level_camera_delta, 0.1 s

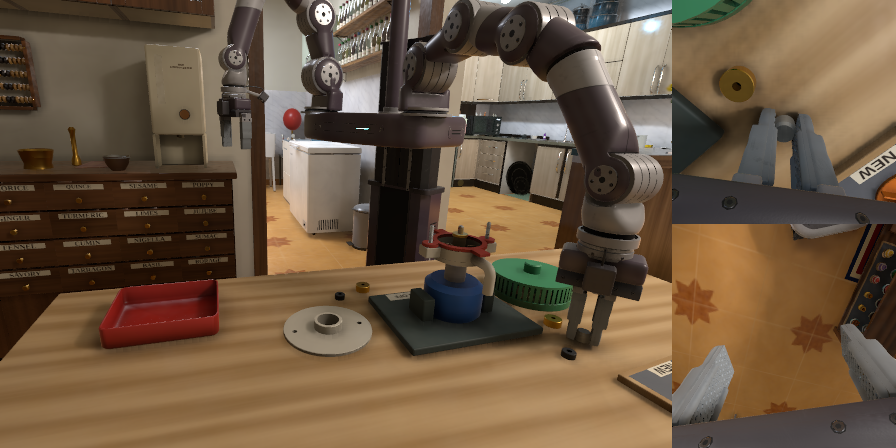R -284 78 1086, 0 100 0, 70 0 -72, 94. L 372 286 479, 0 100 1, 82 0 -57, 18. Base. Camera 305, 1 27 96, 100 -3 0

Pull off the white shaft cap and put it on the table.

R500500500500500500500 L499506500499500500483 B500500500
